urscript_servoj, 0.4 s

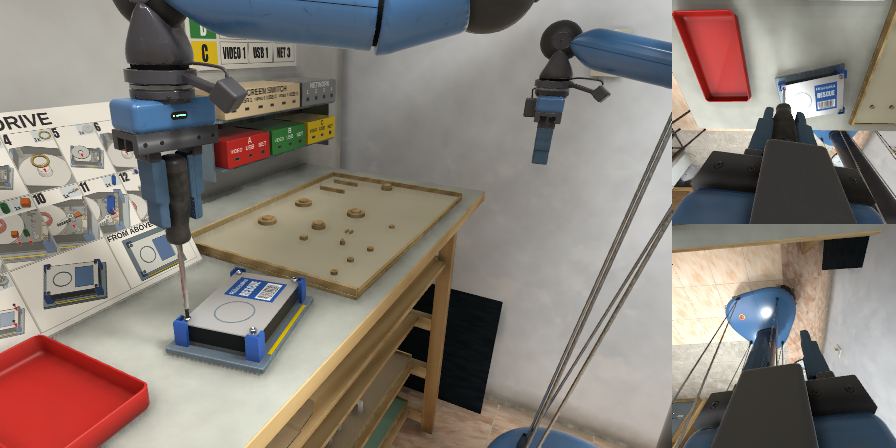R joints 4 -35 137 0 -101 -1, 221 -225 150, 1 0 -100, -5 -100 0, 45. L joints 21 43 52 0 -94 -40, 634 424 183, 0 0 -100, -34 -94 0, 30. Torso joints 845. Base. Camera 300 830 360, 31 -88 -36, -94 -34 2
servoj([0.0669, -0.6125, 2.3886, 0.0013, -1.7680, -0.0128]) # right
rq_move(132) # right
servoj([0.3610, 0.7420, 0.8989, 0.0014, -1.6370, -0.7038]) # left
rq_move(173) # left
set_torso([0.845])
set_base([0.000, 0.000, 0.0000])

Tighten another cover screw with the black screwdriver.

servoj([0.0631, -0.6098, 2.3880, 0.0009, -1.7708, -0.0091]) # right
servoj([0.3617, 0.7466, 0.8803, 0.0035, -1.6264, -1.6545]) # left
rq_move(255) # left
